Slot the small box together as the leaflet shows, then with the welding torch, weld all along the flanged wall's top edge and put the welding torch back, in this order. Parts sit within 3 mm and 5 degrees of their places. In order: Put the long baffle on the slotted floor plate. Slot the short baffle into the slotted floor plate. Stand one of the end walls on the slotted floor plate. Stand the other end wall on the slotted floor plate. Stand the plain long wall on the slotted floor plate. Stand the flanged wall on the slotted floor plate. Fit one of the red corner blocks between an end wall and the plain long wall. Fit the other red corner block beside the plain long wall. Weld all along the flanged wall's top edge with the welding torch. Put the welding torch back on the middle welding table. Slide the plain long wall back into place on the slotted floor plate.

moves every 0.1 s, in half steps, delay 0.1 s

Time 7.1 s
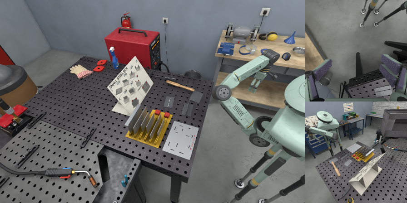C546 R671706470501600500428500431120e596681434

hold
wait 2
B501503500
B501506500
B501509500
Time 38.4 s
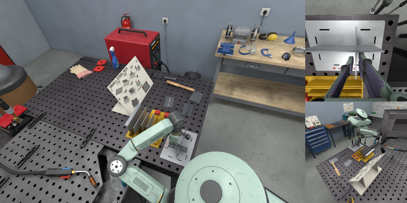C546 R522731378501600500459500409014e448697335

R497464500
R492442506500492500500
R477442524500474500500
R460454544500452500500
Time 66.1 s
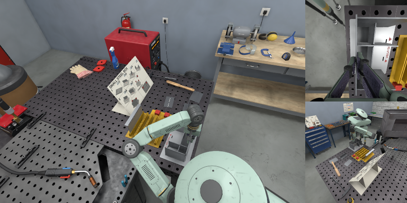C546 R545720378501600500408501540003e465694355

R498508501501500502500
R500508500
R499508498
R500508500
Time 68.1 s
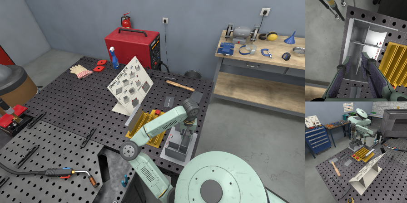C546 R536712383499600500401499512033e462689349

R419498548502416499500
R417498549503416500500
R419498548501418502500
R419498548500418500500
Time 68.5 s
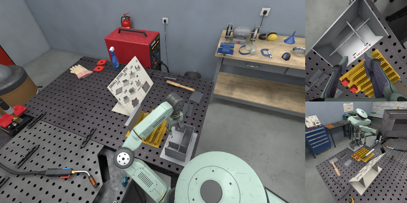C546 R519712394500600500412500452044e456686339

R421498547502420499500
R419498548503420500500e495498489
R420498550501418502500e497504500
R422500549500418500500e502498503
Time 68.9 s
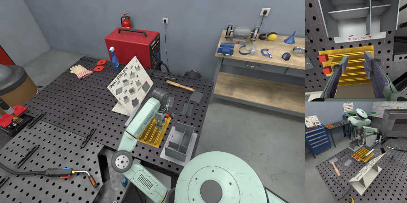C546 R501711404500600500457500410044e455683334

R422500549501420502500
R422500549501418502500
R420500550501418502500
R420500550501418502500
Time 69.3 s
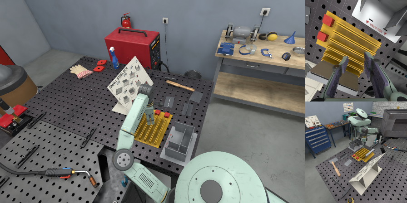C546 R483711415501600500518500402044e456682335

R422498549501420502500
R422498549501420502500
R425500546501422502500
R441502538501438502500
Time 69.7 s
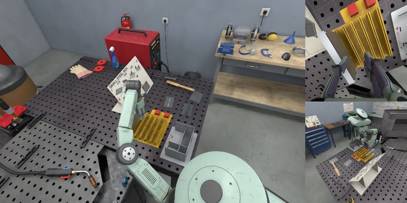C546 R465711425501600499572499430044e461682341

R455500530501454502500
R477500519501474502500
hold
R501500502
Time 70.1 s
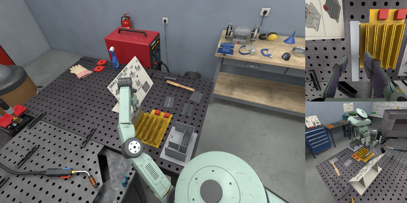C546 R455711431501600500592499461044e466684349

hold
R500504500
R501524502
R501546502
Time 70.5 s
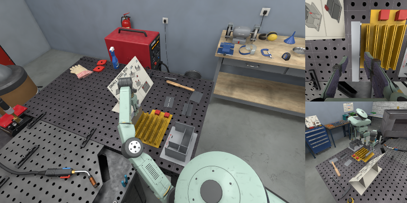C546 R455711431500600500592500461044e465684348

R500556500
R500552500500500500460
R502528499500500500460
R502508499500500500460
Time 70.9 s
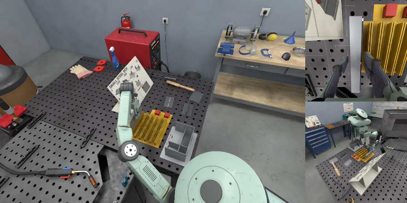C546 R455722432500600500592500461044e460687345

hold
hold
hold
R500500500500500500460
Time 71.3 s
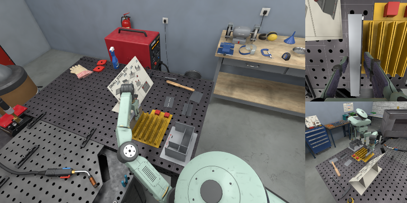C546 R455723431500600500592500461040e460688345

hold
hold
hold
R498496501
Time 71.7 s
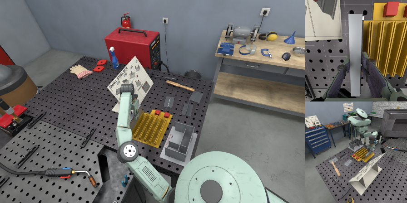C546 R456723431500600500592500461027e460688345

R497468502
R500436500502502503500
R519414492502514503500
R539418482502528503500
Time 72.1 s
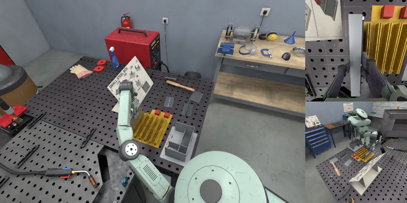C546 R456717431502600499592498460026e462686347

R553446472501546502500
R556476468500558500500
R547490466499564498500
R538494468499564498500
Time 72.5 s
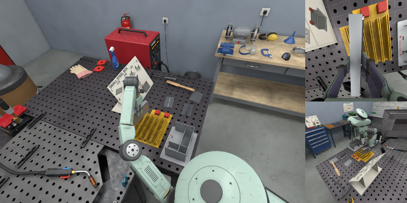C546 R465706426499600500575501434026e464680343

R532496469499564498500
R529498472499564498500
R526498471500564500500
R525498473500564500500
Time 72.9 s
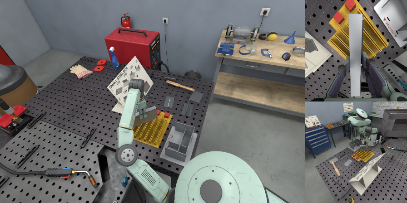C546 R473706420500600501535501406026e459681338

R525496473499564498500
R525498473497562500500
R526498471498564501500
R525498473500564500500
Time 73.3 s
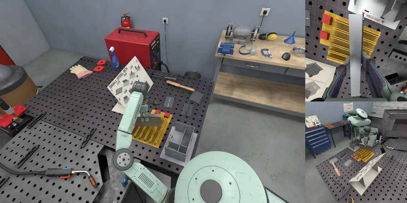C546 R478706414500600501487501401026e456683335

R525498473499562498500
R526498471497562500500
R527498473498564501500
R530498476500562500500e493508497
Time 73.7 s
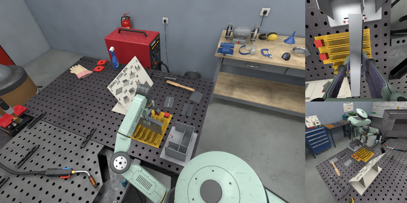C546 R484707408500600500442500419026e453686333

R531500475498564501500e495506496
R534500476498562501500e499502498
R538500478498564501500e500502500
R539500479498564501500e501502504
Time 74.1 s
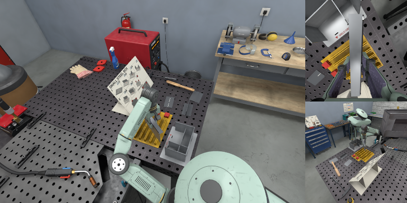C546 R491707403499600501411500454026e451688333

R541502478498564501500e502504506
R542504480498562501500e503504508
R545504480500562503500e504506512
R551506478500562503500e504508517
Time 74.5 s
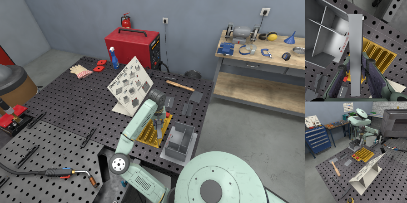C546 R499709398499600500400499502026e451689334

R565518471498550501500e506508518
R574528466500534500500
R561528471500518500500
R540524481
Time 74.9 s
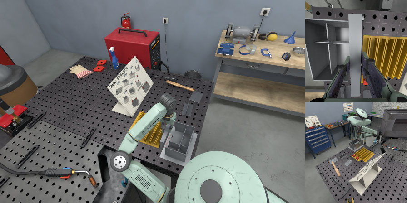C546 R513713392498600501408497538026e453691338

R520524490
R508522497
R500512500
hold
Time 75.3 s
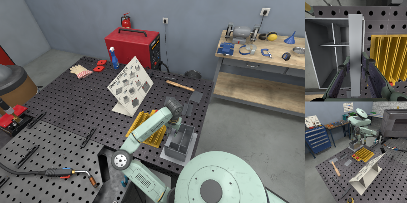C546 R519719390498600501409497540026e453693340

hold
hold
R500498500
R500502500
R500504500
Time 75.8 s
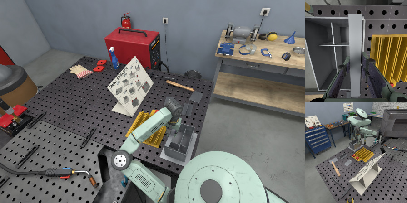C546 R518720390498600501409498540026e452694340

R500506500
R499506498
R500508500
R500508500
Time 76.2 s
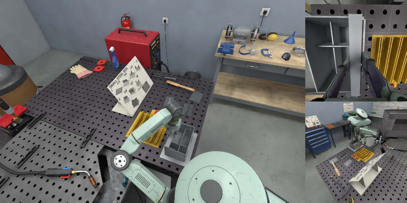C546 R518722390498600501408498540026e452694340

R500506500
R500502500
R500502500
hold
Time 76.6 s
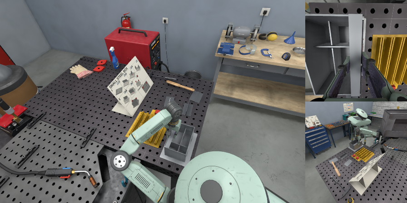C546 R518723390498600501408498540026e451695340

hold
R500496500
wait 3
R500500500500500500510
hold
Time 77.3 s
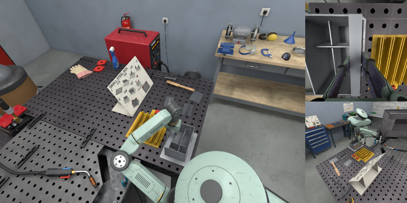C546 R518723390498600501408498540026e451695340

hold
hold
hold
hold
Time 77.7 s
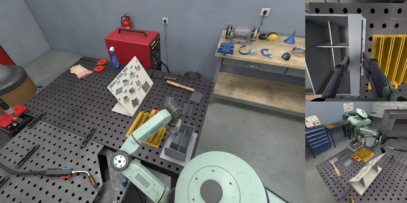C546 R518723390498600501408498540036e451695340

R500490500
R500464500
R500446510500490500514
R499448533500468500500
R496466560500446500500
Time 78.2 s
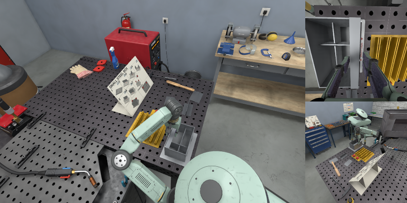C546 R518717391498600501407498538036e453692340

R494482581502428499500
R494496591502420499500
R493502593500416497500
R491508597503416498500
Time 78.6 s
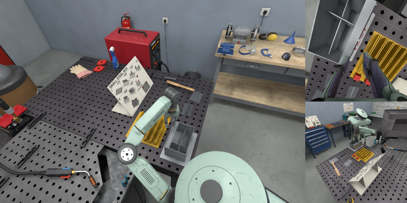C546 R517712407499600500401499489041e462684345

R490520603504414499500e543514553
R492536606503416500500
R493556611502422499500
R492560599503432500500
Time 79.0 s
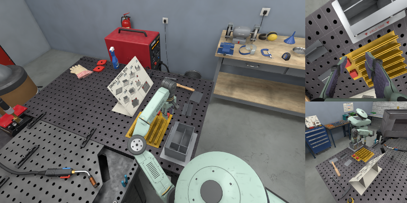C546 R515716428500600499427499432050e472686356

R493556579503448500500
R495542555503464500500
R498522528
hold
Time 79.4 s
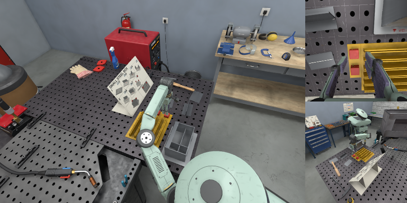C546 R514727445500600499459499409050e481691366

R500500500503500500500
hold
hold
R501526502
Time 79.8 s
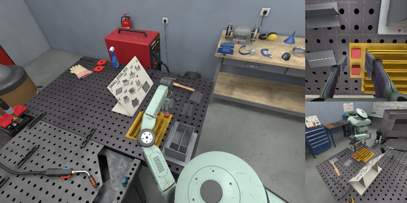C546 R514727446500600500461500408050e481692366

R501550502
R500558503
R500552503500500500460
R501532502500500500460
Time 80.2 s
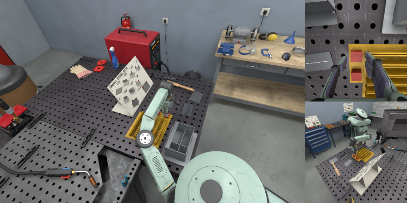C546 R514736447500600500460500408050e478695366

R500510500500500500460
R500500500500500500460
R500498500500500500461
hold
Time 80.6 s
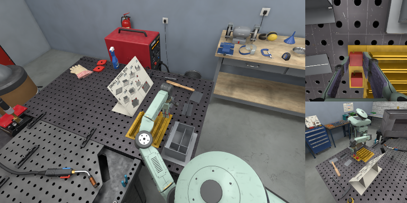C546 R514740447500600500460500408036e477697366

hold
hold
R500494500500498500500
R500468500500490500500
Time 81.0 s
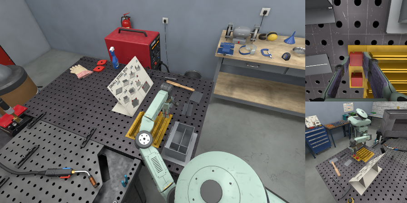C546 R514740447500600500460500408035e477697366

R502434499500480500500
R503404493500466500500
R502390486500454500500
R507400468500444500500
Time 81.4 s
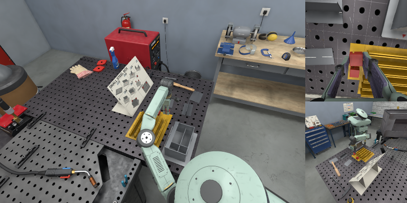C546 R514727447500600500474500403035e482691366

R513428449500438500500
R514456433498434501500
R515476425498434501500e459474456
R516488422499436498500e451488459
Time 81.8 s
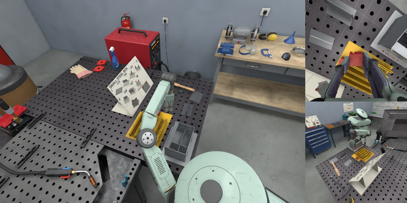C546 R516711437499600501520501402035e482681359

R516492420499434498500e452494461
R518492418499434498500e459496463
R518492418497434500500e463498465
R518494418497434500500e467498464
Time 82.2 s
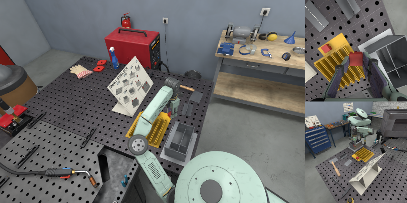C546 R520708420499600501563502423035e472679350

R516496422499434498500e470498465
R515496425499436498500e472498468
R516496430496436498500e477498472
R515498432497436500500e480498472
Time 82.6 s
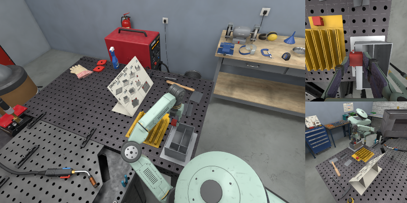C546 R524707403499600501592501462035e465678342

R514500433499436498500e481500474
R514500433499434498500e481498474
R513502436499434498500e484498474
R515502435497434500500e485498476
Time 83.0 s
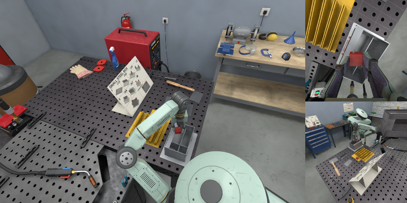C546 R527706388499600501600500510035e461677335

R513500436497436500500e486498478
R515500438499436498500e488498477
R515500438499436498500e488498477
R513500436499436498500e489498478
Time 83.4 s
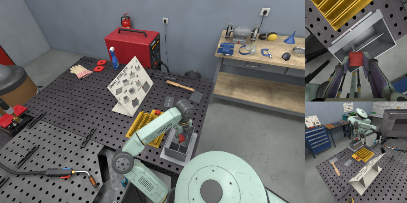C546 R530707374500600500583500556035e458676330

R515500438499438498500e490498480
R512506447497448500500e493500483
R508512460497458500500e493502487
R505522477500474500500e490516507
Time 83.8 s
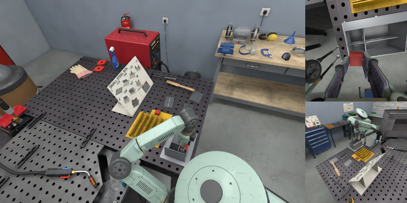C546 R533707362500600500551500586035e456676325

R503528490500490500500e489530525
R500520497e492522520
Re496508508
R500500500500498500500
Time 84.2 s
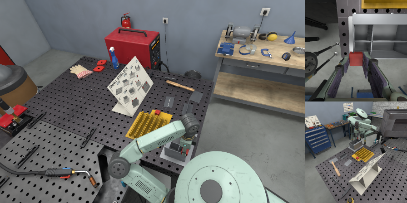C546 R534712358500600500541500591035e454680328

hold
hold
hold
R500502500
R500506500
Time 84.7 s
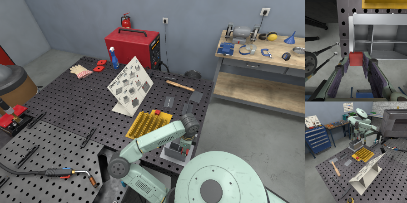C546 R534712358500600500540500592035e454680328

R500510500
R500510500
R500508500
R500508500
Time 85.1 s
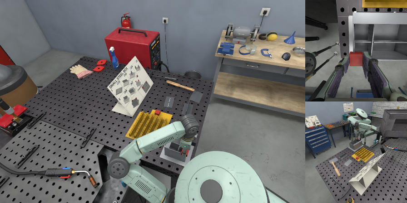C546 R534714358500600500540500592035e454680328

R500508500
R500508500
R500508500
R500508500
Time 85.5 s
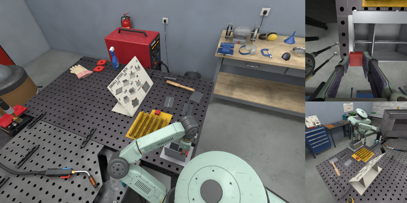C546 R534716358500600500540500592035e453681328

hold
hold
R500500500
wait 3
R500500500500500500515
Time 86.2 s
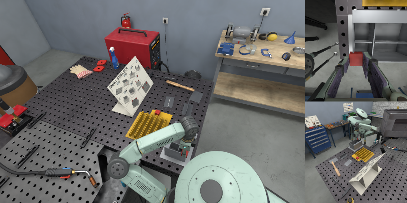C546 R534716358500600500540500592035e453681328

hold
hold
hold
hold
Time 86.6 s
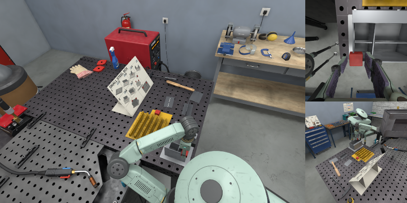C546 R534716358500600500540500592050e453681328

hold
R500490503500502500500
R497466507500506500500
R490454527500516500500
R474470570500536500500e507526547
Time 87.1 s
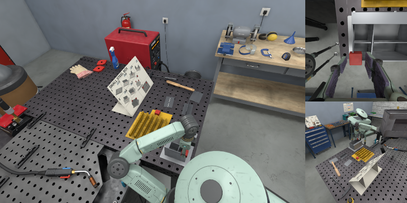C546 R534713359500600500542500591050e454680328

R460494605500554500500e504554571
R455506619500562500500e506554567
R453504623501564502500e512532548
R453504620501564502500e517516537
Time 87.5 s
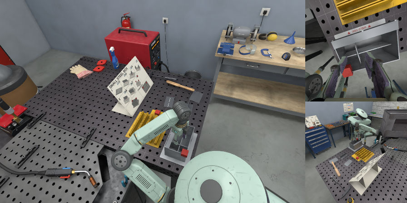C546 R526710378501600499570500571050e455689340

R455504619503564500500e520512535
R453506623503564500500e526504533
R453512623503562500500e531502537
R455520619504556502500e533510543
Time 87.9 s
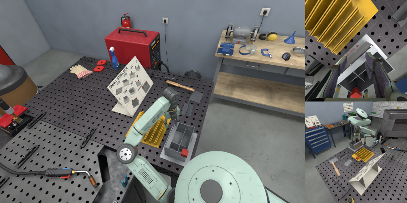C546 R516710404501600498595500531050e460691348

R456530617504552502500e537520548
R455540616503548500500
R455548616503544500500
R457552615504542502500
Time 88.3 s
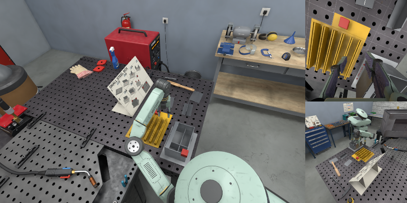C546 R506716429501600498600499492050e468695358

R462548601504538502500
R468538582504532502500
R476528559504522502500
R489514530504510502500
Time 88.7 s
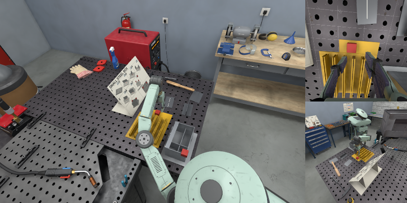C546 R498726450501600498594499465050e481699369

R497504510
hold
hold
hold
